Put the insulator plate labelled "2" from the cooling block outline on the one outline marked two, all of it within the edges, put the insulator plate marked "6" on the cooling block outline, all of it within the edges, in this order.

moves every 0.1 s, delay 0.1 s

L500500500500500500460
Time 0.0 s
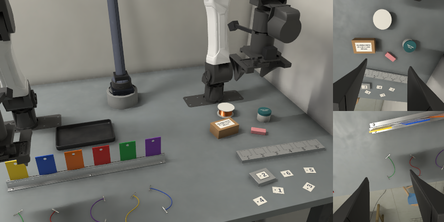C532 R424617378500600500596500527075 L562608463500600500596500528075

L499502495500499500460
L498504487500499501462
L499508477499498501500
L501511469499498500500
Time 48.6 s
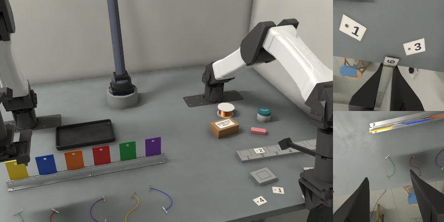C532 R424617378500600500596500527075 L587648382505596474597502526020

L499501501
hold
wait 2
L499502501500500500510
L499502501500500500507
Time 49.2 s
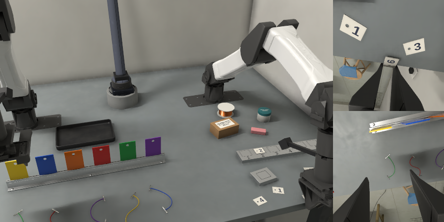C532 R424617378500600500596500527075 L587648382505597475597502526019

hold
hold
L499497500
L500495500
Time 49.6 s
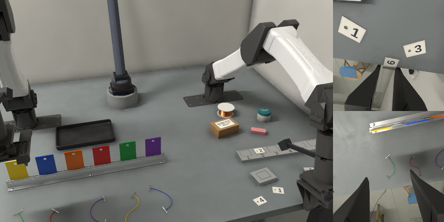C532 R424617378500600500596500527075 L587649382505597474597502526026

L500493500499500500500
L499494500
L499495501
L499497502500500500500
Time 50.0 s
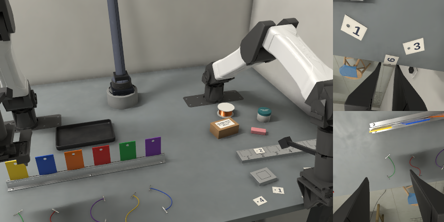C532 R424617378500600500596500527075 L587647382505596474597502526026

L499498502501500501500
hold
hold
L499501501
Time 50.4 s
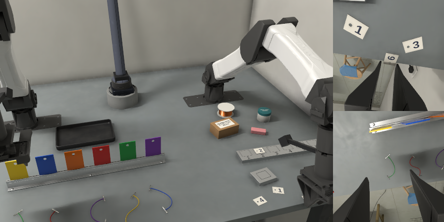C532 R424617378500600500596500527075 L587646382505597474597502526026

hold
hold
L499502501500500500497
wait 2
L499499501500500500497
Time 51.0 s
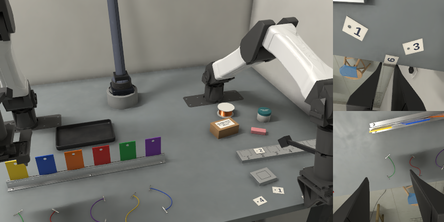C532 R424617378500600500596500527075 L587647383505596474597502526023

hold
L500499501501500500497
hold
hold
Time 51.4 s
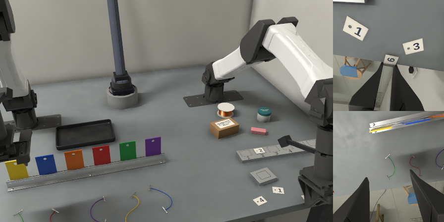C532 R424617378500600500596500527075 L587646383505597474597502526020

hold
hold
L500495501500500500500
L499488501500501500500
L494485505498507501500
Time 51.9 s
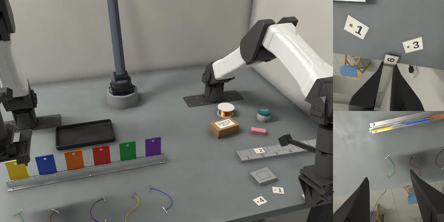C532 R424617378500600500596500527075 L587645383505596474597502526020

L489484511496516502500
L480483519493526503500
L474483523492533503500
L469486527491538504500
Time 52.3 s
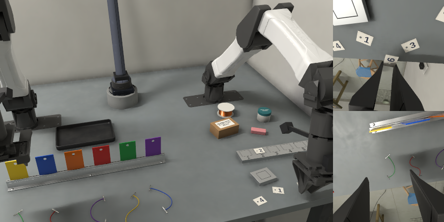C532 R424617378500600500596500527075 L582639388496595469600505503020

L467489529490540504500
L467492530490542505500
L468495528490542505500
L472500522489542506500
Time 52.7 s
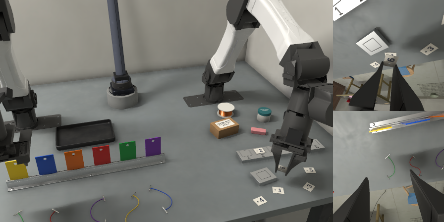C532 R424617378500600500596500527075 L570636398474590466588508452020

L477505516490540506500
L483508509491534505500
L489509505493527504500
L494509502496518503500
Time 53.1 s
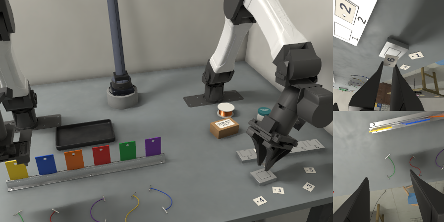C532 R424617378500600500596500527075 L562638403453584473555504417020

L497506500498511502500
hold
hold
hold
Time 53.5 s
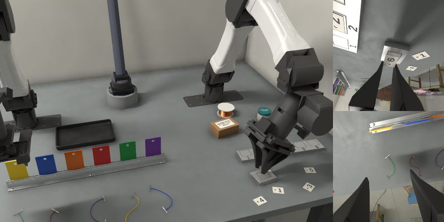C532 R424617378500600500596500527075 L561640403449583477544502410020

L498502498500501500500
L497504496
L498504496
L499503497
L501503499
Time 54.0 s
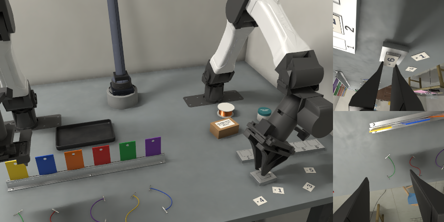C532 R424617378500600500596500527075 L561641403449583477543502410020

L502503499499500499500
L502503499
hold
hold
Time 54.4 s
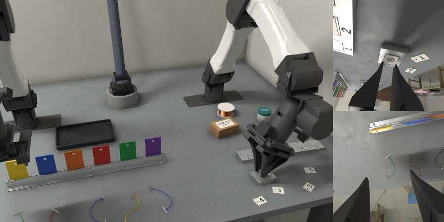C532 R424617378500600500596500527075 L561642402449583477543501410020

hold
L501496501500500500500
L501492502
L500492503
hold
L499499499
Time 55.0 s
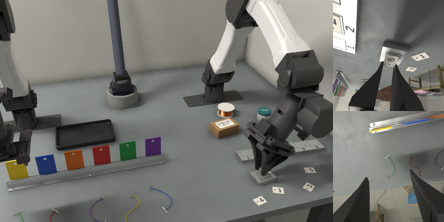C532 R424617378500600500596500527075 L561640403449583477543502410020

L498502497
L498504496
L499505497
L499504498
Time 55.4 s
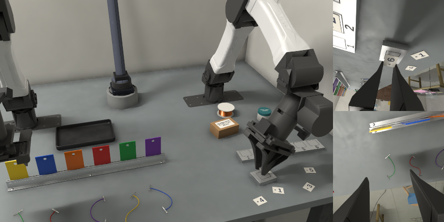C532 R424617378500600500596500527075 L561640402449583477543501410020

L499504499
hold
hold
hold
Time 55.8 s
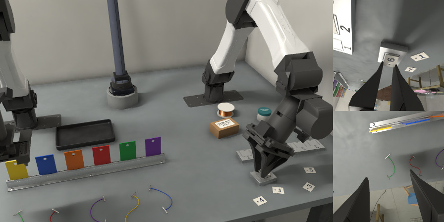C532 R424617378500600500596500527075 L560641402449583477543501410020

L500501500501499500507
hold
L500501500
L500501500500500500500
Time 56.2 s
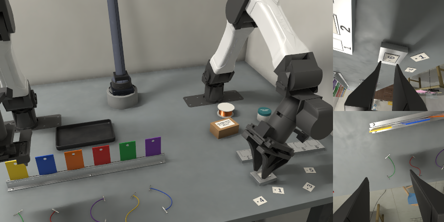C532 R424617378500600500596500527075 L560641402449583477543501410027

hold
hold
L500495501501500500520
L500490501501499500500
L501490500503493498500
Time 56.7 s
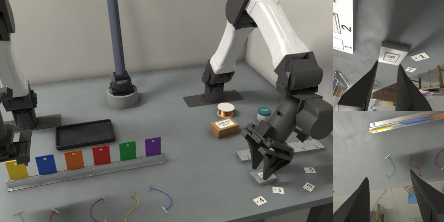C532 R424617378500600500596500527075 L560640402449583477543502410046

L502494499506484496500
L503498500510473494500
L503500501513465492500
L502503503517458491500
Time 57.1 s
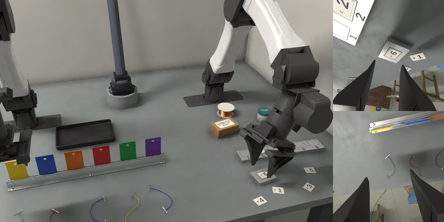C532 R424617378500600500596500527075 L561639402459587474563507423047

L502505505519455491500
L503505504519454491500
L503506503518454491500
L503506501518453491500
